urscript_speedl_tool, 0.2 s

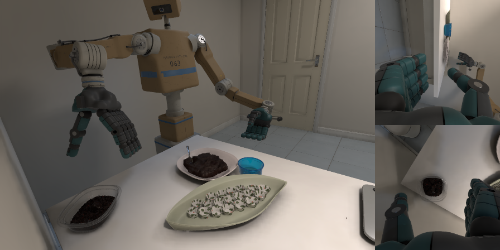R -278 228 512, -1 98 -21, 100 -1 -7, 156, tips 0 -96 180, 43 93 184, 14 93 184, -14 93 184, -43 93 184. L 309 376 928, -60 21 -77, -12 -98 -17, 53, tips 0 41 181, 43 -38 184, 14 -38 184, -14 -38 184, -43 -38 184. Camera 403, -3 33 94, 100 8 0

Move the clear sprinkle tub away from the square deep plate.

halt
